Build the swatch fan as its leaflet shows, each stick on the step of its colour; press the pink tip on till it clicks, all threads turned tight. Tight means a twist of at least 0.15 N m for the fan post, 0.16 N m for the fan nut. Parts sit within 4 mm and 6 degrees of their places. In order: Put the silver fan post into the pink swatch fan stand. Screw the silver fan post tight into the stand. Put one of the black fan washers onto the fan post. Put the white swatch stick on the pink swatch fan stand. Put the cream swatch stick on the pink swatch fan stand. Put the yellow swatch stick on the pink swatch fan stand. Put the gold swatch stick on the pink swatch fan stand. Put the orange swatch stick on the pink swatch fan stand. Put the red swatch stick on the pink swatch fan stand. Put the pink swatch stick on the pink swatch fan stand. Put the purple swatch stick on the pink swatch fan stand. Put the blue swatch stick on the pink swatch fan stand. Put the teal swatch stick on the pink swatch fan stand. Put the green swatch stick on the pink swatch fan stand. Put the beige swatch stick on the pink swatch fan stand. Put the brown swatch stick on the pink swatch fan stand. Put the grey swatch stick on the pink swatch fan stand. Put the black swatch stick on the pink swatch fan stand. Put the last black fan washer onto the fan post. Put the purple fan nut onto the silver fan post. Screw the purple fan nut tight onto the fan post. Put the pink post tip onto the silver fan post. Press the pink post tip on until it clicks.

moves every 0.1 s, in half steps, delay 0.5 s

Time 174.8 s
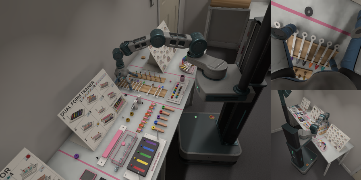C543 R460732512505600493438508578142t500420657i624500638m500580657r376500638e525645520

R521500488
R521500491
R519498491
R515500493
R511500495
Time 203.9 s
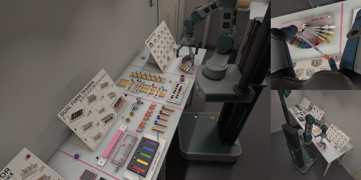C543 R586708560501600500401501487132t500424657i622500640m500575657r379500641e629595529

R500510500e500506503
R500506500
hold
hold
hold
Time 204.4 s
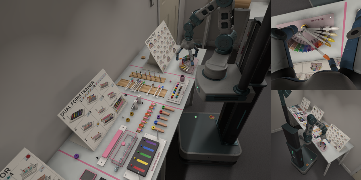C543 R586714560500600500401500486132t500424657i622500640m500575657r379500641e626596531

hold
R500510500
R500522500
R498534499
R498538499
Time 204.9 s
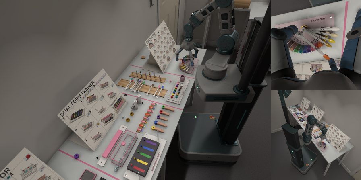C543 R586715560500600500401500486132t500424657i622500640m500575657r379500641e626597531

R500536500
R502530501
R502520501
R500512500
hold
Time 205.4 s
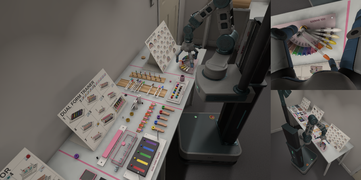C543 R586719560500600500401500486132t500424657i622500640m500575657r379500641e623598534

hold
hold
Rm500499500
Rt500499500m500499500
Rt500498500m500502500
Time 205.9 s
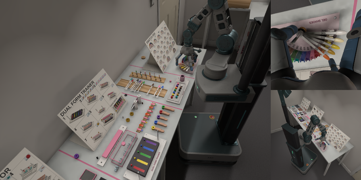C543 R586727560500600500401500486132t500424657i622500640m500575657r379500641e617600538

Rt500495500m500505500
hold
Rt500498500i501500499r499500499
Rr498500498
Ri502500498
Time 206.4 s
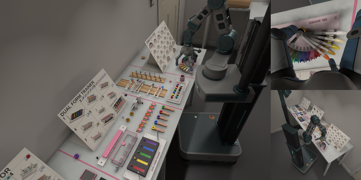C543 R586726560500600500401500486133t500423657i622500640m500575657r379500641e617600538

Rr498500498
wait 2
R500488500
R500474500
R500452500
R498434499
R495434497500502500500
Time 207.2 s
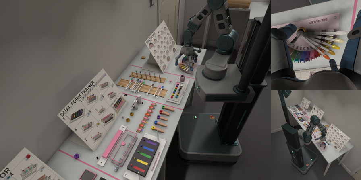C543 R586726560500600500401500486141t500420658i624500639m500580657r377500639e617600538

R490444490500506500500
R470458477500514500500
R450470463500524500500
R431480449498532499500e479504495
R416484441498540499500
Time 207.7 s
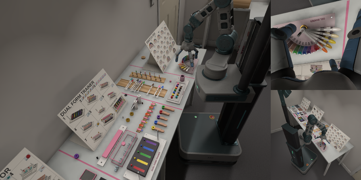C543 R586715560500600500401500486141t500420658i624500638m500580657r376500638e624597532

R412486438500544500500
R405488441499544502500
R405490443499546502500
R406492446499548502500
R402494448499550502500
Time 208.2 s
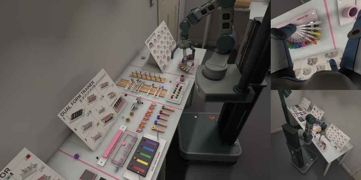C543 R574706550500600500400500507141t500420658i624500638m500580657r376500638e627595528

R400496454499550502500
R401498457499550502500e419526494
R398500460499552502500e417528493
R396504464500552503500e414532491
R393506469502552501500
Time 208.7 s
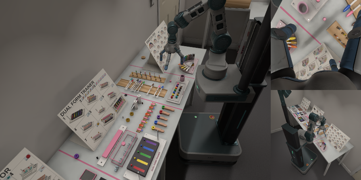C543 R549703535501600500412500548141t500420658i624500638m500580657r376500638e611597529

R395510473499554502500
R395514475499554502500
R395518480500554503500
R393522481500556503500
R395530485500556503500e410554488
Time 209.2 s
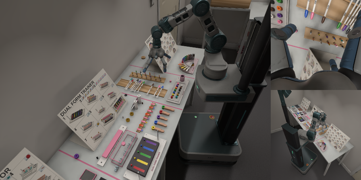C543 R519703523501600501449500586141t500420658i624500638m500580657r376500638e583606526

R400536489500554503500
R410544493500550503500
R422548496500546503500
R437552500500538503500
R453552501500530503500
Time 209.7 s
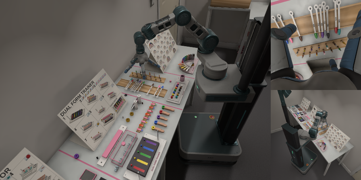C543 R490708517501600500498500600141t500420658i624500638m500580657r376500638e557618523

R469550503500520503500
R482544502499512502500
R490532503
R497520500
R500508500502500501500
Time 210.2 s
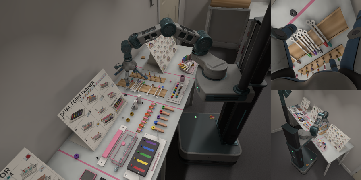C543 R472720515501600500534500594141t500420658i624500638m500580657r376500638e541629521

R502502501
hold
hold
R500500500
R500502500
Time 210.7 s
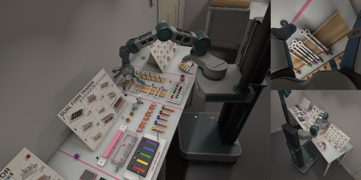C543 R468729515500600500541500591141t500420658i624500638m500580657r376500638e535635520

R500508500e502510501
R502514501
R502520501
R500524500
R500520500
R500512500
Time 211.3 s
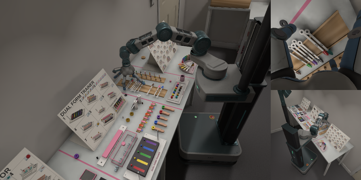C543 R468729515500600500541500591141t500420658i624500638m500580657r376500638e535636520

hold
R500502500
hold
hold
Rt500505500m500495500
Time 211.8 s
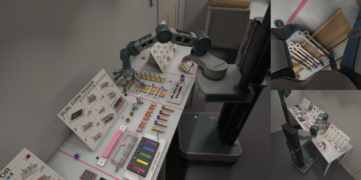C543 R469734515500600500541500591141t500420658i624500638m500580657r376500638e534639520

hold
Rt500505500m500494500
Rt500501500m500497500
Rt500501500i499500501r501500501
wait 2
R500496500i499500501r501500501
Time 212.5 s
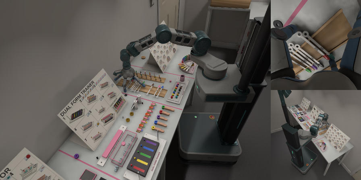C543 R469735515500600500541500591135t500423658i624500638m500577657r376500638e534639520

R500490500
R500484500
R500482500
R500484500
R500488500
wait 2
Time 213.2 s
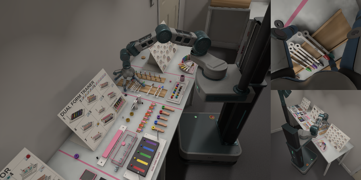C543 R469733515500600500541500591132t500424657i622500640m500575657r378500640e534638520

hold
R501488498
R506474499500498500500
R517454500500490500500
R533440499498482499500
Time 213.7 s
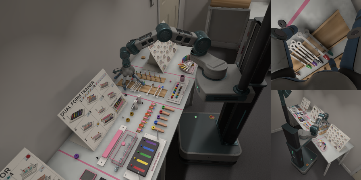C543 R469730515500600500541500591132t500424657i622500640m500575657r378500640e535636520

R556432497498472499500e561452511
R576432500500464500500
R591440506501458498500
R599452508501456498500
R602464511500454497500
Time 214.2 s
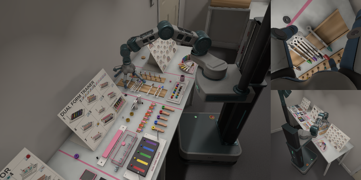C543 R471723515500600500537500593132t500424657i622500640m500575657r378500640e537633520

R606472516500452497500
R607478521500452497500
R608482524500454497500
R605486527498454499500e597468512
R606490530500454497500
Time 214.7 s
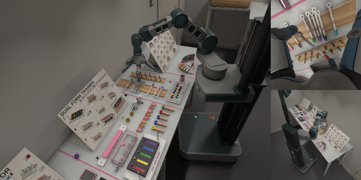C543 R496707517499600500497500600132t500424657i622500640m500575657r378500640e563615524

R607492536501454498500
R602496540501454498500
R601498544500454497500
R599500550500454497500
R597504553500454497500
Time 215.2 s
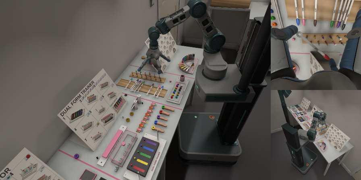C543 R521703523499600500459500591132t500424657i622500640m500575657r378500640e584605526

R595506557501456498500
R591508562501458498500
R588508562501458498500
R583510563500460500500
R577510561501462498500
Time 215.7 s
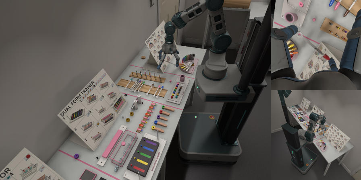C543 R551702536500600500421500562132t500424657i622500640m500575657r378500640e611597529

R565508553501468498500
R554508545501472498500
R545506537501478498500
R537506528501484498500
R523504519501488498500
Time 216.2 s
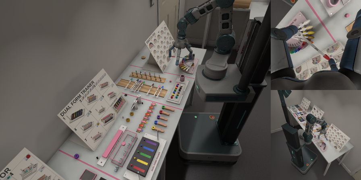C543 R572704551499600500405499531132t500424657i622500640m500575657r378500640e624596528

R514502512
R505500506500498500500
hold
hold
hold
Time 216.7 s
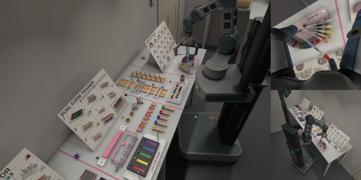C543 R585706562500600500401500510132t500424657i622500640m500575657r378500640e630595528

R498506499500498500500
R498514499500496500500
R498522499
R499526502500498500500
R500524500
R500522500
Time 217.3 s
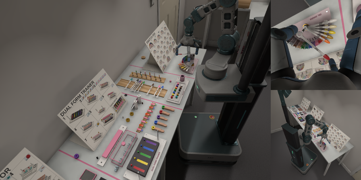C543 R586706563500600500400500508132t500424657i622500640m500575657r378500640e630596529

R500516500e494508505
R500512500e495506504
R500508500e498506503
R500506500
hold
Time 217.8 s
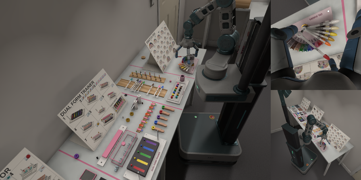C543 R586712563500600500400500506132t500424657i622500640m500575657r378500640e627596531

hold
hold
R500510500
R500520500
R500530500
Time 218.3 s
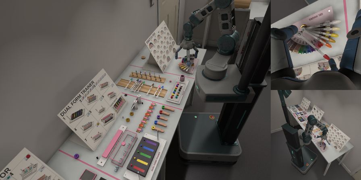C543 R586715563500600500400500506132t500424657i622500640m500575657r378500640e626598532

R498536499
R500536500
R500528500
R501518498
R501512498
R500506500
